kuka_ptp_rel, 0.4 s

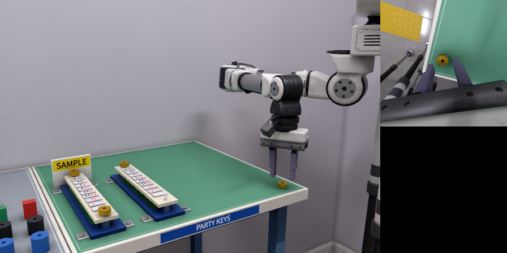R joints 7 92 -87 141 -86 90 50, 375 275 859, -1 0 -100, 100 -10 -1, 39. Torso joints 581. Base. Camera 239 1177 1186, 39 -89 -22, -92 -40 -1

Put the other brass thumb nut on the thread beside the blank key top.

PTP_REL {A1 -0.39, A2 -0.15, A3 -0.31, A4 -0.20, A5 -0.32, A6 -0.04, A7 -2.93}
